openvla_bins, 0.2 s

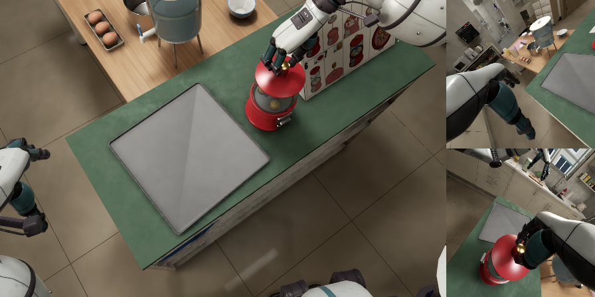R 157 -214 842, -4 36 93, -90 39 -18, 21, tips 22 37 153, 33 78 154, 9 79 154. L -356 77 640, -3 36 93, 21 92 -34, 119, tips 21 14 152, 30 -130 154, 6 -130 154. Camera 962, 3 -36 -93

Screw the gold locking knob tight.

128 128 129 126 145 172 13 128 128 128 128 128 128 128 129 129 128 128 128 128 128 128 255 128 128 128 128 128 128 128 128 128
